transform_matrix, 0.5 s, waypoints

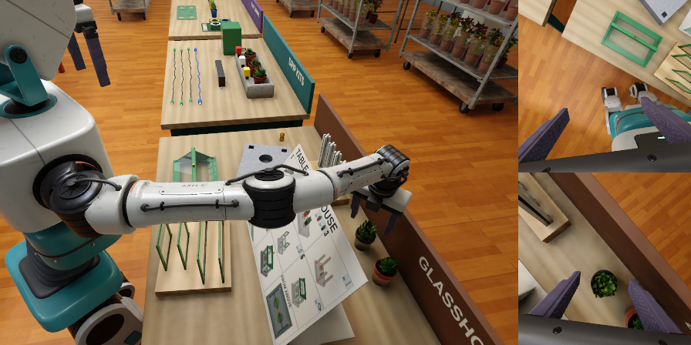R 608 -555 107, 25 2 -97, 10 -100 0, 85. L 259 161 411, 0 0 -100, 0 -100 0, 128. Base. Camera -31 -697 768, 57 50 -66, 68 -73 3
right matrix: 0.964 0.095 0.249 0.608 0.093 -0.995 0.021 -0.555 0.250 0.003 -0.968 0.107; gripper: 0.085
left matrix: 1.000 0.001 0.000 0.259 0.001 -1.000 -0.003 0.161 0.000 0.003 -1.000 0.411; gripper: 0.128
base: 0.000 0.000 0.000

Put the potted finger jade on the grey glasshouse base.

right matrix: 0.964 0.096 0.249 0.608 0.094 -0.995 0.020 -0.556 0.250 0.004 -0.968 0.054
left matrix: 1.000 0.001 0.000 0.259 0.001 -1.000 -0.003 0.161 0.000 0.003 -1.000 0.410
